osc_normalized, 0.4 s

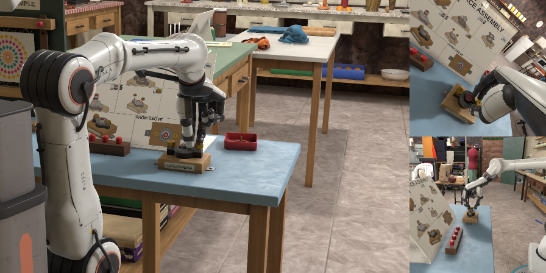R 566 81 877, 6 1 -100, 96 29 6, 22, tips 22 45 176, 33 87 178, 9 90 179, -14 57 94, -30 56 84. Base. Camera -699 -724 1334, 82 50 -29, 53 -85 3

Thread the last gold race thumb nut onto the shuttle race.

[0.048, -0.199, 0.002, 0.000, 0.000, 0.000, 0.70, -0.009, -0.001, 0.001, 0.000, 0.000, 0.000, 0.002, -0.009, -0.004, 0.000, 0.000, 0.000, 0.000, 0.000, 0.000, 0.000, 0.001, 0.001]
